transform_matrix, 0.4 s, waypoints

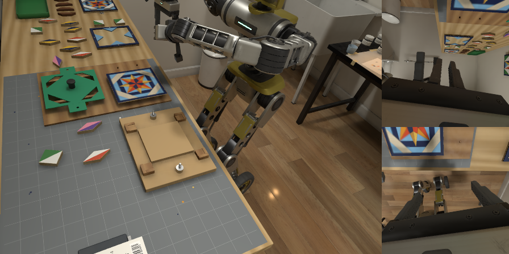R 323 -241 207, 0 0 -100, 0 -100 0, 110. L 400 -151 230, -21 -84 -51, 94 -32 14, 16. Base. Camera 970 668 725, -50 -51 -69, -78 61 12
right matrix: 1.000 0.001 -0.001 0.323 0.001 -1.000 0.000 -0.241 -0.001 0.000 -1.000 0.207; gripper: 0.110
left matrix: 0.283 0.936 -0.210 0.400 0.446 -0.322 -0.835 -0.151 -0.849 0.143 -0.508 0.230; gripper: 0.016
base: 0.000 0.000 0.000

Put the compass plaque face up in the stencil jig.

right matrix: 1.000 0.001 0.000 0.323 0.001 -1.000 0.000 -0.241 0.000 0.000 -1.000 0.207
left matrix: -0.420 0.907 -0.025 0.405 0.262 0.095 -0.960 -0.208 -0.869 -0.410 -0.278 0.217
